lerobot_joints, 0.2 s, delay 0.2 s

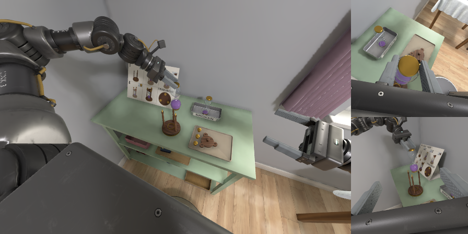R joints 32 45 -7 137 -54 10 -99, 427 -133 1184, 25 97 -7, 97 -24 8, 110. L joints 121 63 -112 116 -38 21 -87, 531 239 1159, 31 -69 -65, -91 -42 0, 39. Torso joints 759. Camera 120 35 1452, 59 29 -75, 44 -90 0
{"right_j1.pos": 32.3, "right_j2.pos": 45.2, "right_j3.pos": -6.5, "right_j4.pos": 137.4, "right_j5.pos": -53.6, "right_j6.pos": 10.2, "right_j7.pos": -99.2, "right_grip.pos": 100, "left_j1.pos": 120.7, "left_j2.pos": 62.6, "left_j3.pos": -111.6, "left_j4.pos": 116.2, "left_j5.pos": -37.8, "left_j6.pos": 20.6, "left_j7.pos": -87.5, "left_grip.pos": 36, "t1.pos": 758.6}

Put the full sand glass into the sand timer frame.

{"right_j1.pos": 32.2, "right_j2.pos": 45.2, "right_j3.pos": -6.5, "right_j4.pos": 137.3, "right_j5.pos": -53.6, "right_j6.pos": 10.3, "right_j7.pos": -99.2, "right_grip.pos": 100, "left_j1.pos": 123.0, "left_j2.pos": 65.5, "left_j3.pos": -114.4, "left_j4.pos": 114.1, "left_j5.pos": -38.7, "left_j6.pos": 25.3, "left_j7.pos": -92.3, "left_grip.pos": 27, "t1.pos": 758.7}
